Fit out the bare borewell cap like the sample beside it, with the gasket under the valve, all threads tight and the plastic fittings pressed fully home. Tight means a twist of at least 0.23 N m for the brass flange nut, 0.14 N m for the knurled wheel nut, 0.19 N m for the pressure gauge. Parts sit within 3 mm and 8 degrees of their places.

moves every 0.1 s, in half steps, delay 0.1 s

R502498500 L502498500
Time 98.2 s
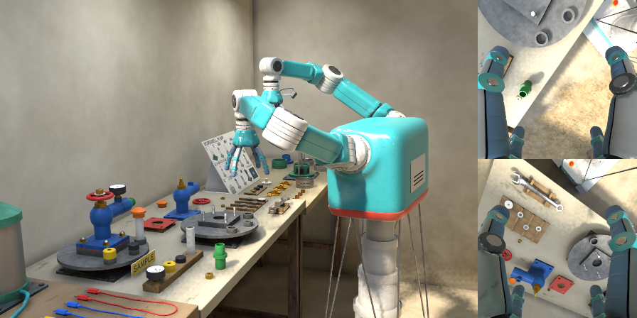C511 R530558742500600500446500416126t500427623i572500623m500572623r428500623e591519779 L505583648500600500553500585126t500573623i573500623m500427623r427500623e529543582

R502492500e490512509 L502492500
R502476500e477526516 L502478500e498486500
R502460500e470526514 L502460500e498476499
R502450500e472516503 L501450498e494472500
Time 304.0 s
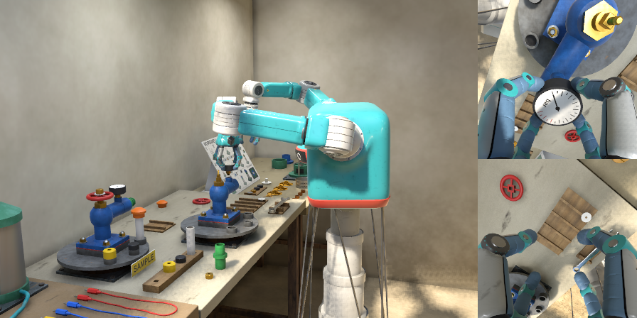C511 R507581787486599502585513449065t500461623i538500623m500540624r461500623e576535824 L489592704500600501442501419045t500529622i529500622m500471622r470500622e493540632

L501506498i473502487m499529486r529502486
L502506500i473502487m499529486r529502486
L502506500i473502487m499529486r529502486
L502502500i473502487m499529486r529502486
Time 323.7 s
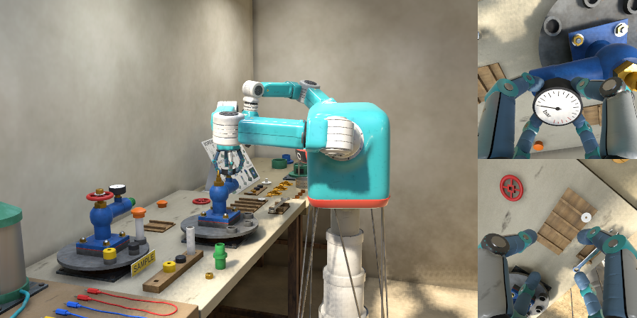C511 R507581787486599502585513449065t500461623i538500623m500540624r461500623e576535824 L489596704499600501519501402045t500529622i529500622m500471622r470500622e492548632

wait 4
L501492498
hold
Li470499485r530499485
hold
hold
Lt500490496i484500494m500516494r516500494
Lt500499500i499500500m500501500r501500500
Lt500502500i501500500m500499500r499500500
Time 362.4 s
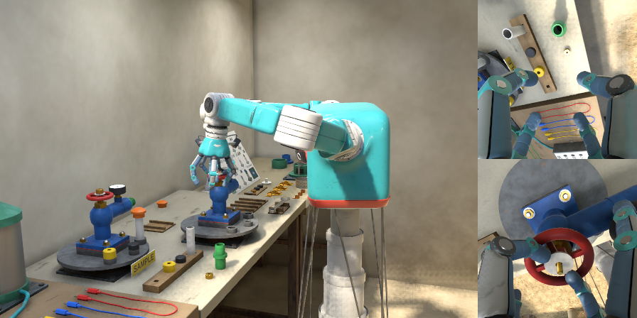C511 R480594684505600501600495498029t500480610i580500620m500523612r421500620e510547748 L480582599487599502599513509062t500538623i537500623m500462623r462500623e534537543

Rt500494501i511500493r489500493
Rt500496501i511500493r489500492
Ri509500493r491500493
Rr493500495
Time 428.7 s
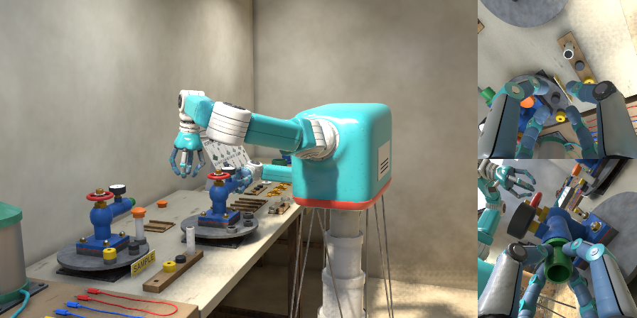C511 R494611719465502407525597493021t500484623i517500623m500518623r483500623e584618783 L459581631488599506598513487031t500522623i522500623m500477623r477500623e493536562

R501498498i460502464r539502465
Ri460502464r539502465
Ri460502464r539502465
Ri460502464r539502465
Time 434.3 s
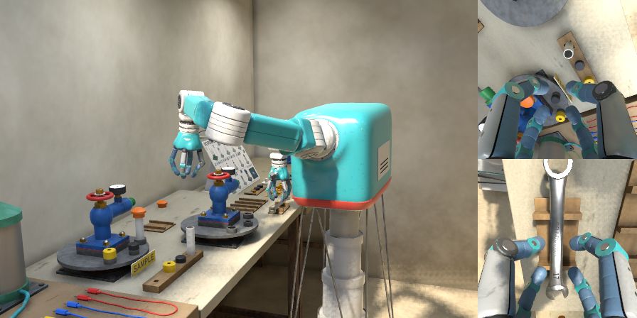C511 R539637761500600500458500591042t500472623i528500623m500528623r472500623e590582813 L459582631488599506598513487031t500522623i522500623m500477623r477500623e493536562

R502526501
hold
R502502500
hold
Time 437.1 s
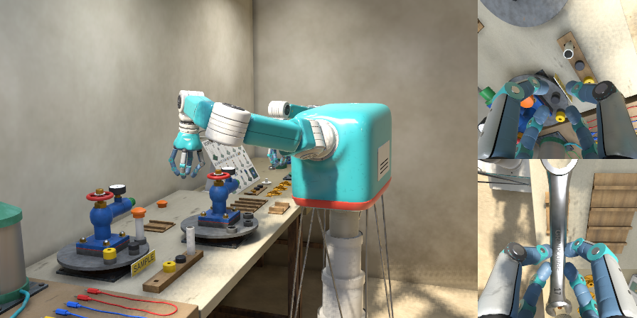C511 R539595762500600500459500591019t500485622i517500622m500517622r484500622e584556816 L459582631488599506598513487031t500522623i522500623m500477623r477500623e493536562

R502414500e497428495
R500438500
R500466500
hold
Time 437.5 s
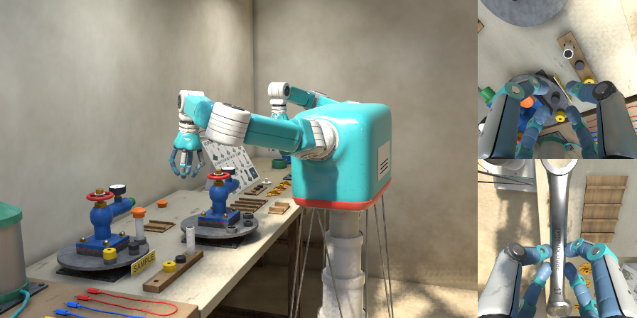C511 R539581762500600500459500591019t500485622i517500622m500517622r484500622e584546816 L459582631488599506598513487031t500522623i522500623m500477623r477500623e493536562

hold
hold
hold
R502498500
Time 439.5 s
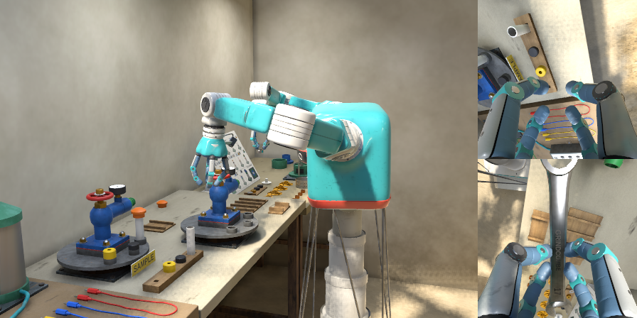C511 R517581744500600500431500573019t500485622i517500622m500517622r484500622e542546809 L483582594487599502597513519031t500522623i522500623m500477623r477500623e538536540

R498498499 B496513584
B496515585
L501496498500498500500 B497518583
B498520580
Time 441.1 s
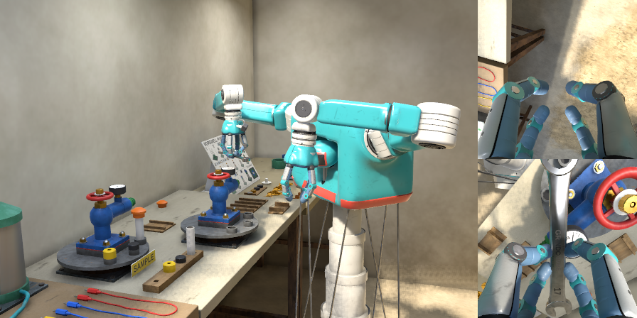C511 R494581706500600500405500532019t500484622i517500622m500517622r484500622e486546776 L534582558488599495577513562031t500522623i522500623m500477623r477500623e608536536

hold
R496476501500512500500e504476501 B500500500
R484460500500526500500e509456502
R460470498500540500500e506468500
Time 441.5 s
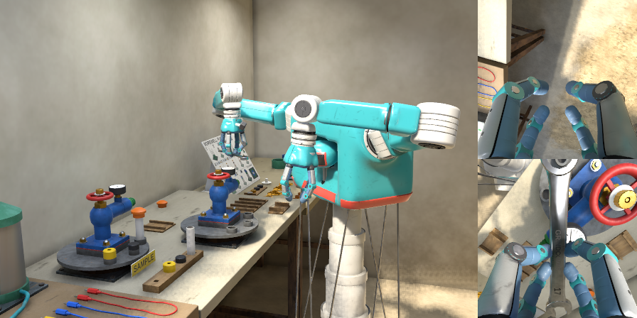C511 R493579706500600500407500537019t500484622i517500622m500517622r484500622e486544776 L534582558488599495577513562031t500522623i522500623m500477623r477500623e609536536

R437496497500554500500
R421524497500572500500
R419544498500586500500
R423552497500592500500
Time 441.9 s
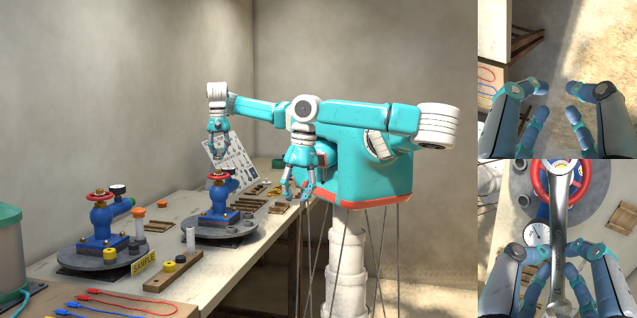C511 R479580705501600500433500575019t500485622i517500622m500517622r484500622e487541776 L534582558488599495577513562031t500522623i522500623m500477623r477500623e609537536

R427552498500594502500m501456451
R429552497500596502500
R429554497500598500500
R431556497500598500500
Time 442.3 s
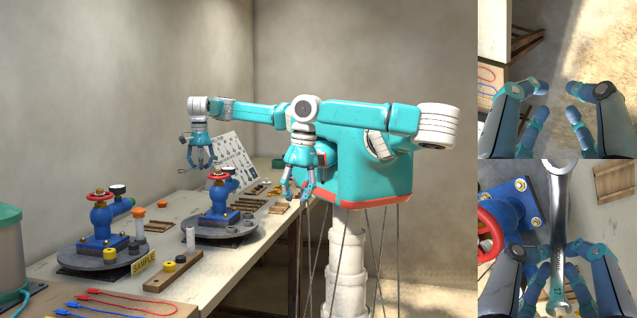C511 R463593705500600500498500600019t500484622i517500622m500517622r484500622e485547774 L534582558488599495577513562031t500522623i522500623m500477623r477500623e608537536

R434560498500598502500
R434566498500594502500
R440570499500590500500
R458578498500578500500
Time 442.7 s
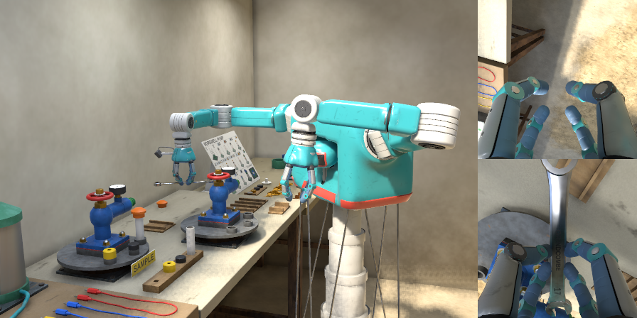C511 R448607704500600500564500577019t500484622i517500622m500517622r484500622e482553769 L534582558488599495577513562031t500522623i522500623m500477623r477500623e608537536

R483582498500564500500
R506570499500540502500
R518552499500520502500
R516526500
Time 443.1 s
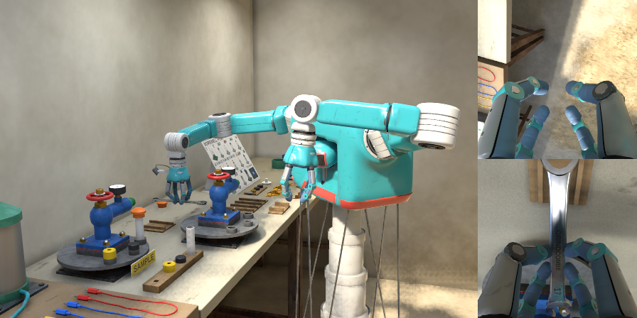C511 R445624704500600500589500545019t500484622i517500622m500517622r484500622e482562765 L534582558488599495577513562031t500522623i522500623m500477623r477500623e608537536

hold
hold
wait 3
R502494500m501456451
Rm501456451
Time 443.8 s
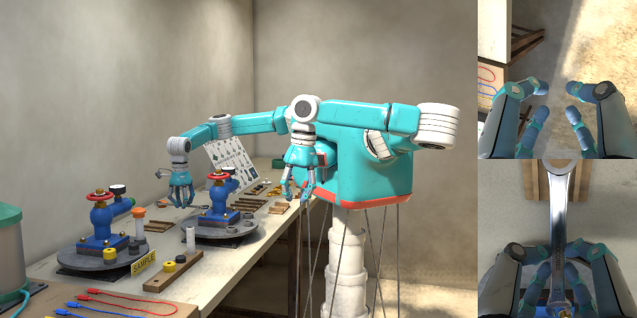C511 R446626704500600500590500544019t500484622i517500622m500517622r484500622e482564766 L534582558488599495577513562031t500522623i522500623m500477623r477500623e608537536

Rm501456451
Rm501456451
Rm501456451
R502496501m501456451r543501453
R510496500500496500500m501456451
R520496497500494500500m501456451
R522498499500494500500m501456451
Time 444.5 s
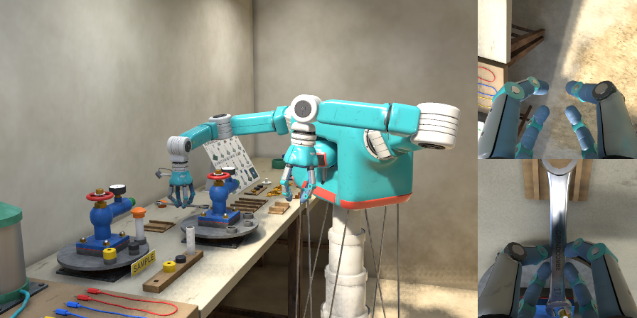C511 R447626704500600500589500545019t500484622i517500622m500517622r484500622e482564766 L534582558488599495577513562031t500522623i522500623m500477623r477500623e608537536

R519498501m501456451
R520500499500498498500m501456451
R516498500m501456451
R510498500m501456451
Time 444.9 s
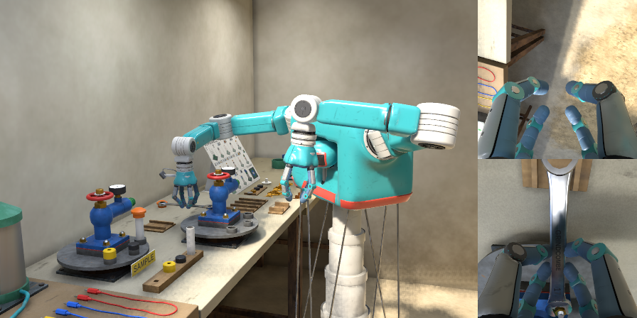C511 R451626703501600500588499548019t500484622i517500622m500517622r484500622e483564768 L534582558488599495577513562031t500522623i522500623m500477623r477500623e608537536

Rt501533472m501456451
Rt501533472m501456451
Rt501533472m501456451
R502496501m501456451
R506496500t501533472m501456451
R511496501498502500500t501533472m501456451
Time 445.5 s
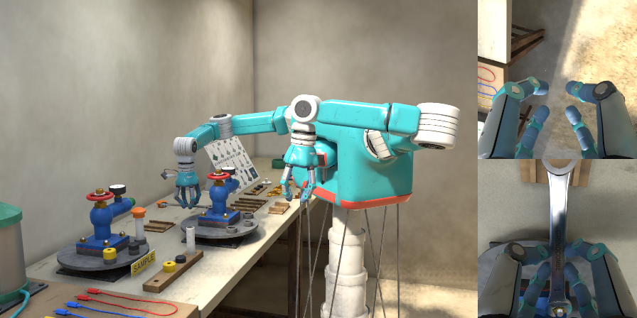C511 R452626703501600500588499548019t500484622i517500622m500517622r484500622e483564768 L534582558488599495577513562031t500522623i522500623m500477623r477500623e608537536

R511496512500514500500t501533472m501456451
R509496520500526500500t501533472m501456451
R512496522500528500500m501456451
R512498522500526500500t501534471m501456450e507492519
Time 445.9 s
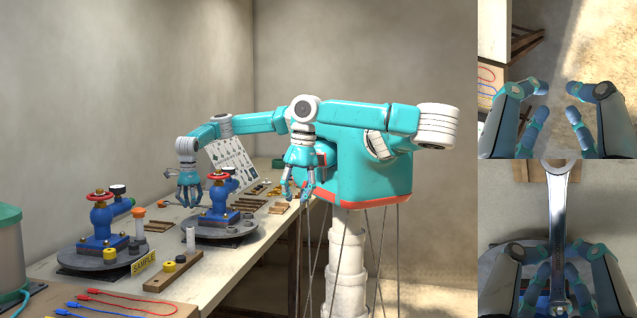C511 R453626705500600500592500539020t500484622i517500622m500517622r484500622e484564770 L534582558488599495577513562031t500522623i522500623m500477623r477500623e608537536

R511498520502520500500t501534471m501456450
R510498516501516498500t501534471m501456450
Rt501534471m501456450
Rt501534471m501456450
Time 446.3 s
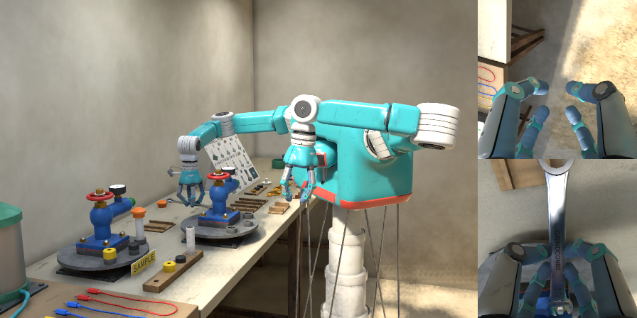C511 R455626708500600500596500526020t500484622i517500621m500517622r484500622e485562773 L534582558488599495577513562031t500522623i522500623m500477623r477500623e608537536

R506498507500504500500t501534471m501456450
Rt501534471m501456450
Rt501534471m501456450
R505498505502502500500t501534471m501456450
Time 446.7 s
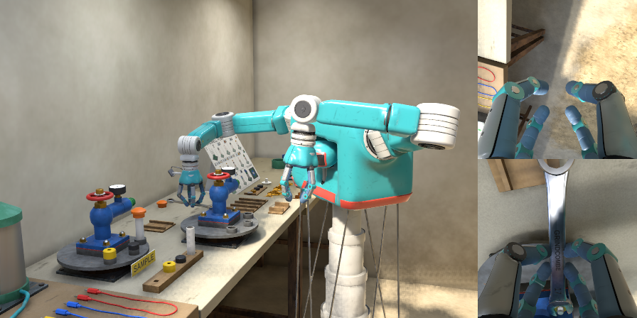C511 R455626708500600499597500525020t500484622i517500621m500517622r484500622e485562774 L534582558488599495577513562031t500522623i522500623m500477623r477500623e608537536

R503498497502494500500t501534471m501456450
R500498492500488500500t501534471m501456450
R490496494500490498500m501456451
R479496499m501457451
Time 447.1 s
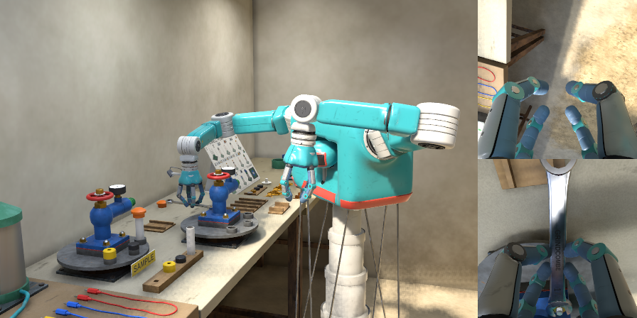C511 R454626707500600499595500531020t500484622i517500621m500517622r484500622e484563773 L534582558488599495577513562031t500522623i522500623m500477623r477500623e608537536

R474496504m501456451
R474496504m501456451
R484496502m501456451
Rm501457451
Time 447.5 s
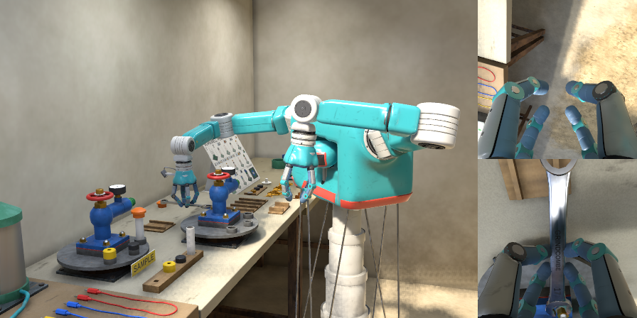C511 R449626707501600499595499532019t500484622i517500621m500517622r484500622e484563770 L534582558488599495577513562031t500522623i522500623m500477623r477500623e608537536

Rm501457451
Rm501457451
R500494498m501457451
R484484487500502502500m501457451
R470472472500506502500i457500454m501457451
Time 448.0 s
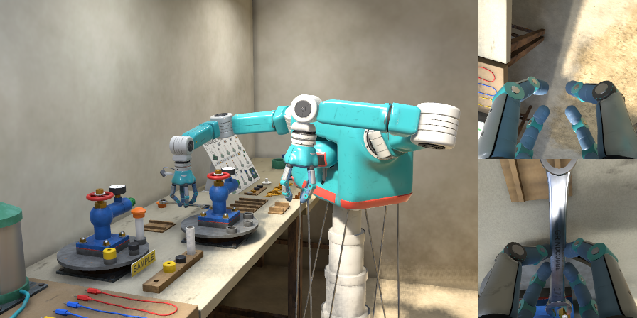C511 R448626707501600500595499532019t500484622i517500621m500517622r484500622e483563770 L534582558488599495577513562031t500522623i522500623m500477623r477500623e608537536

R462476446500512500500m501457451
R464490429500516500500m501457451
R480508437500512500500t501533472m501457451
R499518461t501533472m501457451
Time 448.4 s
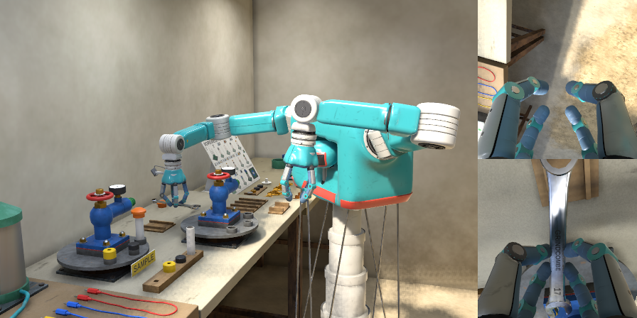C511 R440623695500600500597500523019t500484622i517500621m500517622r484500622e480563758 L534582558488599495577513562031t500522623i522500623m500477623r477500623e608537536

R506512484t501533472m501457451
R505502495m501457451
Rm501457451
Rm502457451
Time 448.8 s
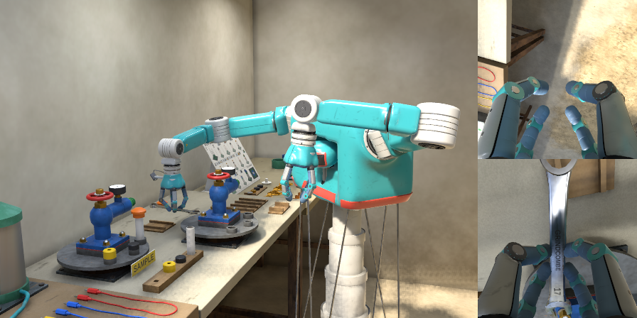C511 R441626691500600500598500522019t500484622i517500621m500517622r484500622e479565752 L534582558488599495577513562031t500522623i522500623m500477623r477500623e608537536

R502496500m502457451
R500496490500490500500t501533472m502457451
R501496479500480500500t501533472m502457451
R507496480500478500500t501533472m502457451
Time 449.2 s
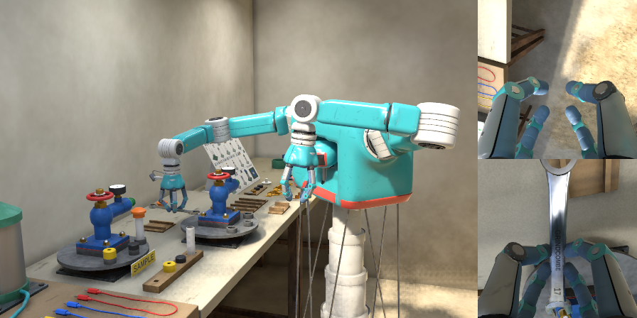C511 R441626690500600500596500527019t500484622i517500621m500517622r484500622e479565751 L534582558488599495577513562031t500522623i522500623m500477623r477500623e608537536

R513498484500482500500t501533472m502457451
R515498492500490502500t501533472m502457451
R516498498m502457451
R522498497m502457451
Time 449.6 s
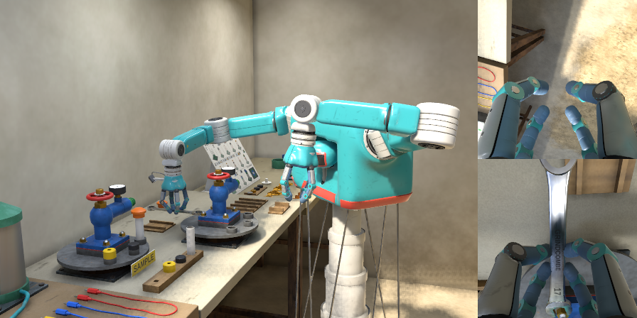C511 R442626687500600500593500537020t500484622i517500621m500517622r484500622e479565749 L534582558488599495577513562031t500522623i522500623m500477623r477500623e608537536

R518498498m502457451
R510498500m502457451
Rm502457451
Rm502457451
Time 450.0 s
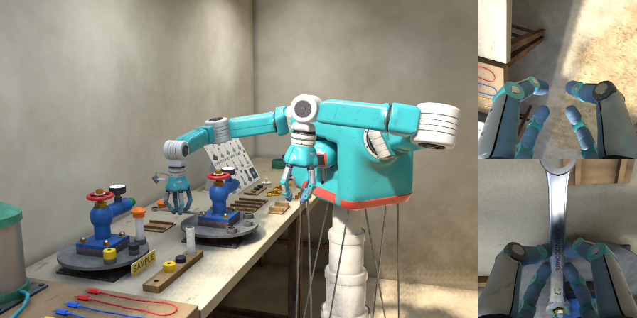C511 R445626687500600500593500537020t500484622i517500621m500517622r484500622e479565750 L534582558488599495577513562031t500522623i522500623m500477623r477500623e608537536

Rm502457451
Rm502457451
R506496500m502457451
R511496501498504500500m502457451
R513496511498516500500m502457451
R514496521500528500500m502457451
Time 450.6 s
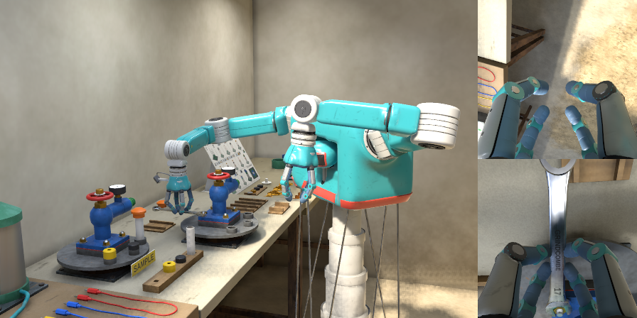C511 R446626687499600499594501535020t500484622i517500621m500517622r484500622e479565751 L534582558488599495577513562031t500522623i522500623m500477623r477500623e608537536

R517496525501534498500m502457451
R519496526500536498500m502457451
R521496526500538500500m502457451
R523496525500536500500t501534471m502457450
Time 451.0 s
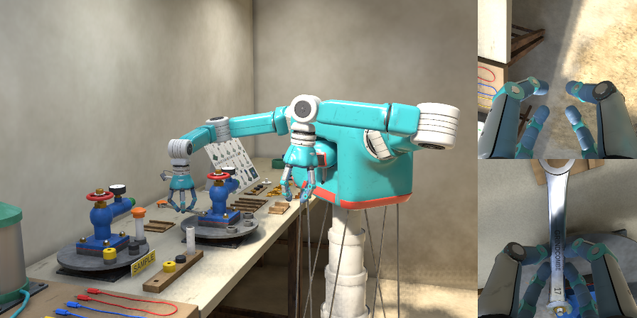C511 R449626692500600499599501512020t500484622i517500621m500517622r484500622e480565756 L534582558488599495577513562031t500522623i522500623m500477623r477500623e608537536

R522498521501532498500t501534471m502457450
R521498517501528498500t501534471m502457451
R518496514500522500500t501534471m502457451
R515496511500516500500t501534471m502457450
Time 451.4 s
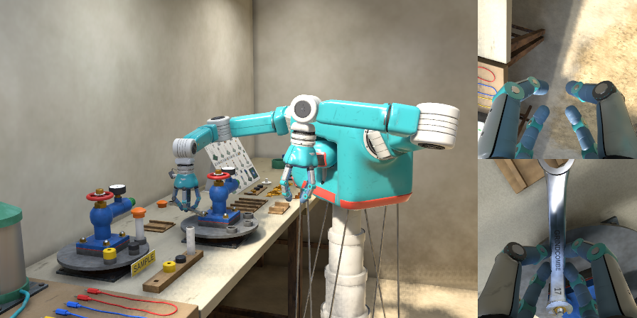C511 R452626695499600500600501491020t500484622i517500621m500517622r484500622e481565761 L534582558488599495577513562031t500522623i522500623m500477623r477500623e608537536

R510498508t501534471m502457450
R508498506501506498500t501534471m502457450
Rt501534471m502457451
Rt501534471m502457451
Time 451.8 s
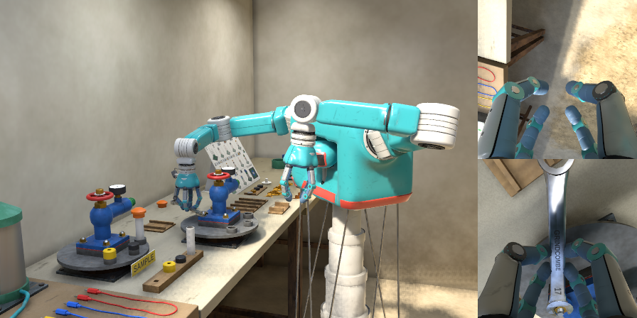C511 R453626696499600500599501486020t500484622i517500621m500517622r484500622e481565762 L534582558488599495577513562031t500522623i522500623m500477623r477500623e608537536

R507498502500500498500t501534471m502457450
R501498496500492500500t501534471m502457450r543500452
R496496491500486500500t501534471m502457450
R489494497500490500500t501534471m502457451
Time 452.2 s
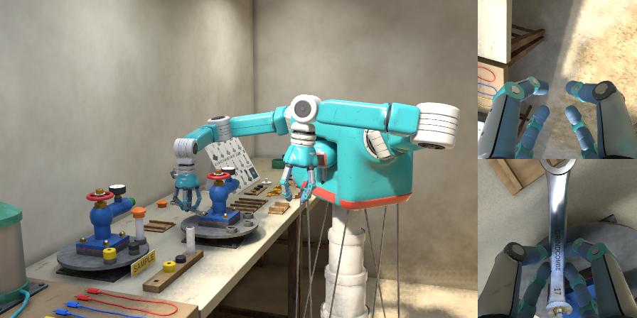C511 R452626695499600500600501491019t500484622i517500621m500517621r484500622e481565762 L534582558488599495577513562031t500522623i522500623m500477623r477500623e608537536

R481496507500496500500t501534471m502457451
R477496514t501534471m502457451
R477496516t501534471m502457451
R486496510t501534471m502457451
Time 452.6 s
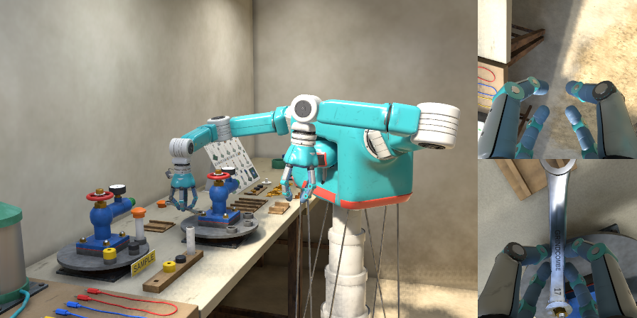C511 R448626697500600500600500495020t500484622i517500621m500517621r484500622e481565761 L534582558488599495577513562031t500522623i522500623m500477623r477500623e608537536

Rt501534471m502457451
Rt501534471m502457451
Rt501534471m502457451
R502492501t501534471m502457451
R497468503500494500500t501534471m502457451
R491436506500486500500t501534471m502457451
